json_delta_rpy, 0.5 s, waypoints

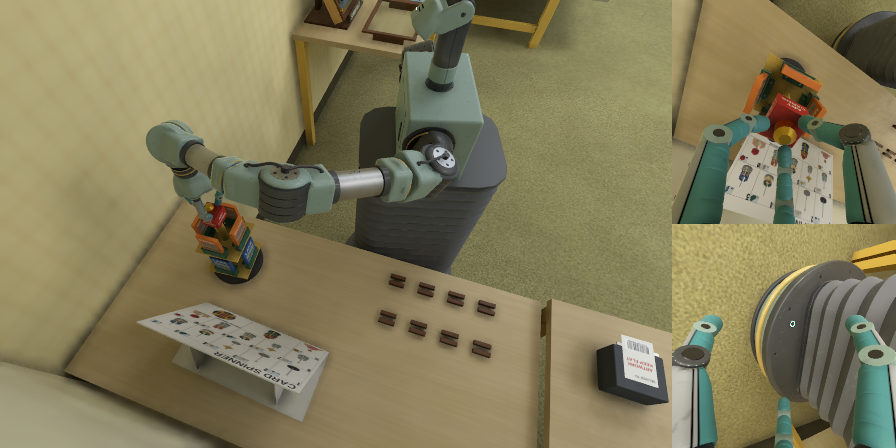R -78 -313 407, -12 48 -87, 42 82 39, 142, tips 0 -82 147, 71 41 147, -71 41 147. L 603 264 1062, 0 0 -100, -70 -72 0, 38, tips 0 27 146, 23 -14 146, -24 -13 146. Base. Camera 218 772 1820, 5 -53 -85, -100 -7 -1

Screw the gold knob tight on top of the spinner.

{"right": {"position": {"x": -0.1, "y": 0.2, "z": 0.1}, "middle": {"middle_x": 0.1, "middle_y": 0.0, "middle_z": 0.0}}, "left": {"position": {"x": -6.1, "y": 0.2, "z": 43.1}, "grip": 0.59, "thumb": {"thumb_x": 0.0, "thumb_y": 24.1, "thumb_z": 0.5}, "index": {"index_x": 21.9, "index_y": -12.0, "index_z": 0.4}, "middle": {"middle_x": -20.3, "middle_y": -12.3, "middle_z": 0.5}}}
